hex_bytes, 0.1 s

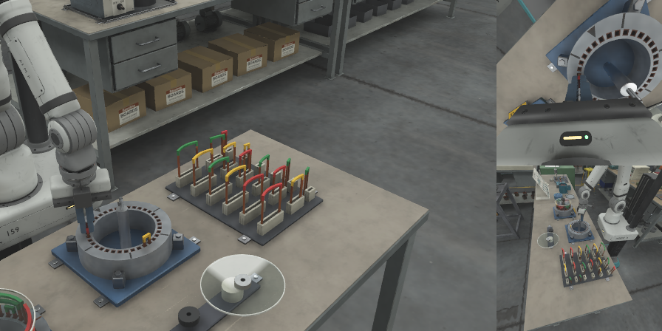R -313 733 904, -1 100 0, 95 1 32, 4. Camera 1675, 2 54 84, 100 -3 0

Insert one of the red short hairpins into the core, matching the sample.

800800800800800800FFF
